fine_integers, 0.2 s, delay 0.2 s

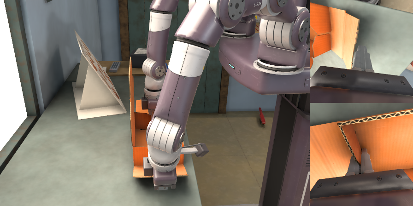R 388 -2 15, 0 0 -100, -2 100 0, 6. L 393 361 52, -1 -42 -91, 0 91 -42, 0. Base. Camera 448 990 574, -6 -90 -42, -100 6 -1
38765,-242,1500,288,-31413,-5,644,39256,36143,5246,15,-30595,6677,0,0,0,0

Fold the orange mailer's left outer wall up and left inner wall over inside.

38615,-423,717,277,-31324,19,12,39524,33035,8543,-140,-30344,7454,0,-1,-3,2
